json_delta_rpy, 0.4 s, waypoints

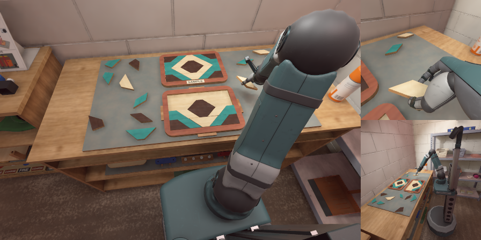R 531 -302 111, 44 25 -86, 27 -95 -13, 20, tips 16 23 124, 15 73 125, 6 45 63. Base. Head -13 57. Camera 8 158 712, 53 -12 -84, -22 -98 0

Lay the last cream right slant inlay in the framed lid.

{"arm": {"position": {"x": -24.6, "y": 144.4, "z": -18.0}, "rotation": {"roll": 2.8, "pitch": 7.6, "yaw": 16.6}, "grip": 0.06, "thumb": {"thumb_x": 0.2, "thumb_y": 9.5, "thumb_z": -2.0}, "index": {"index_x": 1.0, "index_y": -9.4, "index_z": -1.8}, "middle": {"middle_x": 0.0, "middle_y": 0.0, "middle_z": -0.1}}}
